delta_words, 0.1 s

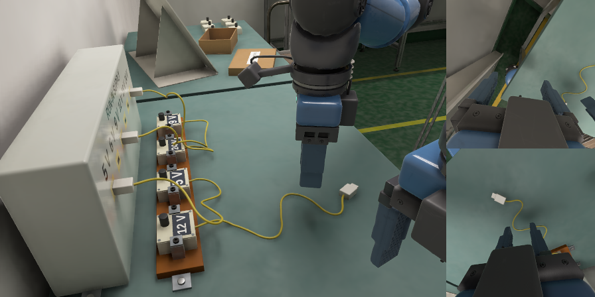R 105 291 387, -1 100 0, -20 -1 -98, 39. L 163 263 170, 0 100 0, -49 0 87, 94. Base. Camera 365, -4 54 84, 100 7 0

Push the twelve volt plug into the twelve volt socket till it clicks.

R right 31 down 9 away 8 ccw 25 open 3 L right 0 B500500500
